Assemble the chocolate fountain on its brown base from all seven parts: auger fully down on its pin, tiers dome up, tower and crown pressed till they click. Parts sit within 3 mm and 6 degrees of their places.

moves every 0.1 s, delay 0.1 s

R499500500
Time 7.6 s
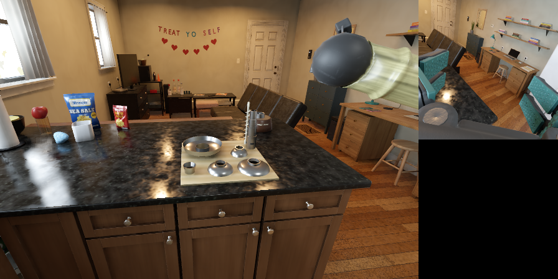C523 R590504389559507580580505441112e661537298 E486523

R499498500
R499495500e500496500
R499491499e500491500
R499486499e501486500
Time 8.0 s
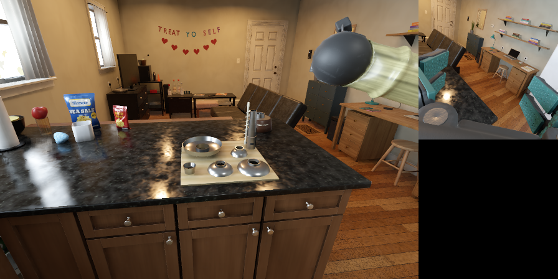C523 R590504389559507580580505441112e661537298 E486523

R499482499e501482500
R499479500e500479500
R500476500e499478500
R500473500e499477500
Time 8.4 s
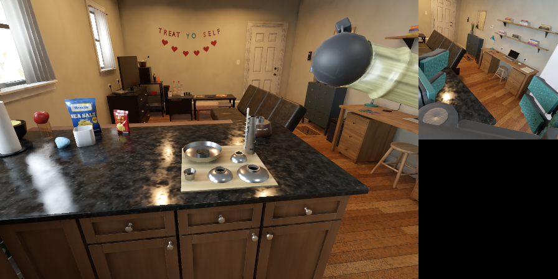C523 R590504389559507580580505441112e661538298 E486523

R499474499e499477500
R499479499e500479500
R499479499e500479500
R499478500e500478500
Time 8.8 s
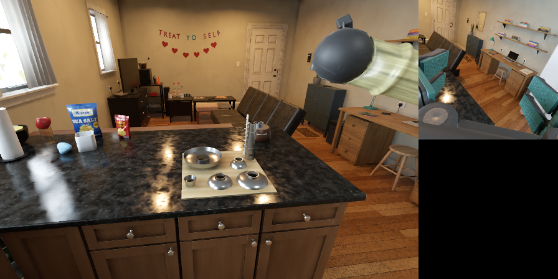C523 R590503389559507580580505441112e661538298 E486523

R499478500e500478500
R499478500e500478500
R499477499e500478500
R499479499e500479500
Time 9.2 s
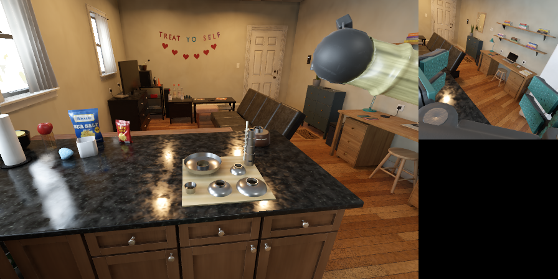C523 R590503389559507580580505441112e661538298 E486523

R499479500e500479500
R499479500e500480500
R499480499e500481500
R499482499e500482500
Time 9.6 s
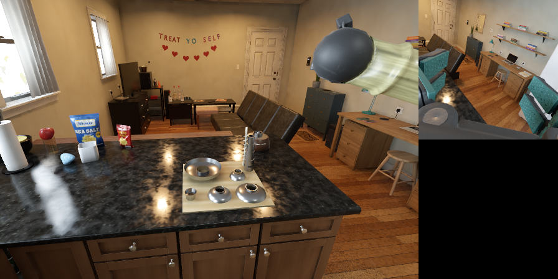C523 R590503389559507580580505441112e661537298 E486523

R500480500e500481500
R499480500e500480500
R499480500e500480500
R499480499e500480500
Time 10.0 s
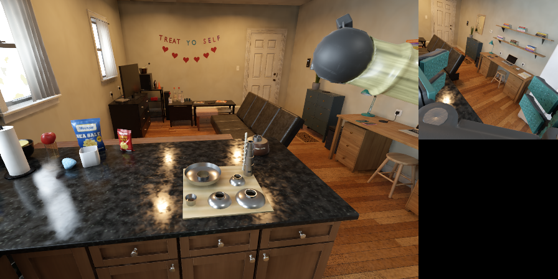C523 R590503389559507580580505441112e661537298 E486523

R499479499e500479500
R499479499e500479500
R499478500e500479500
R499479500e500480500
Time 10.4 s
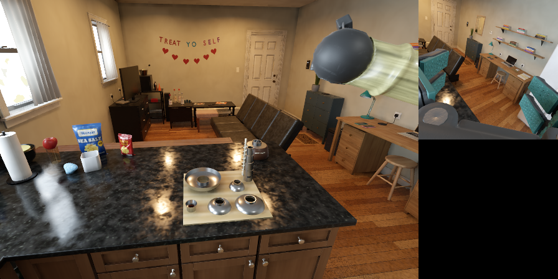C523 R590503389559507580580505441112e661538298 E486523

R499480500e500480500
R499481499e501481500
R499484499e501482500
R499488500e501486500
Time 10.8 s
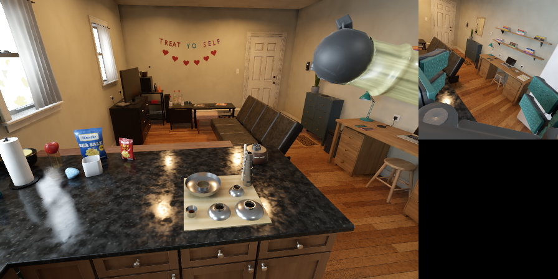C523 R590503389559507580580505441112e661538298 E486523

R500493500e501492500
hold
hold
R499499500
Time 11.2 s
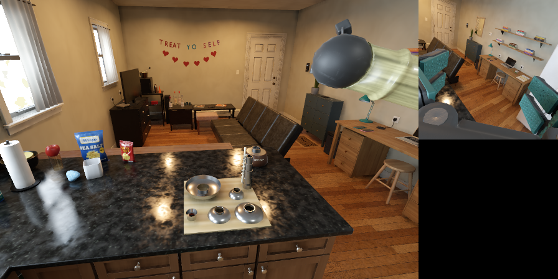C523 R590505389559507580580505441112e662538298 E486523

hold
hold
R490503500498498498500
R479508501497495497500
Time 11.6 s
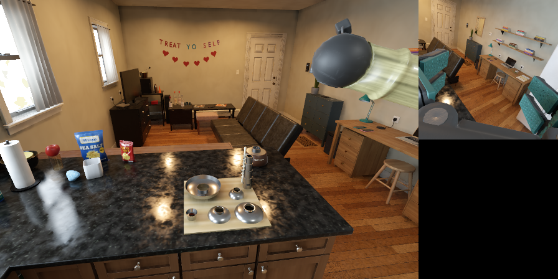C523 R589505389559507581581504441112e661537298 E486523

R466514503495492495500
R456518504493489493500
R451521503491488493500
R448523503491487493500
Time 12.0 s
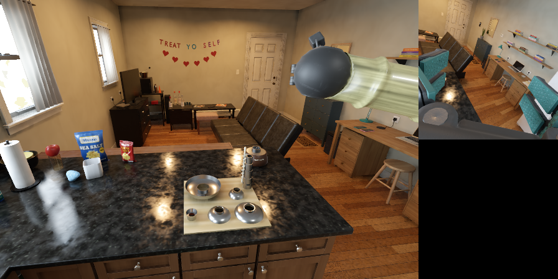C523 R574512390548510587587492452112e658533301 E486523

R448523502491487492500
R448523502490487492500
R448524501490487493500
R448524500491487494500
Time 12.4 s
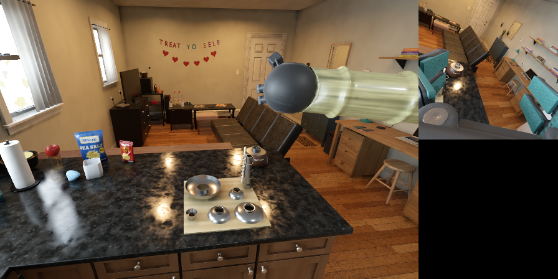C523 R551523392533518593593476471112e650524307 E486523

R448524499490487494500
R448523499490487494500
R448523498491488494500e473486520
R449524497491488495500
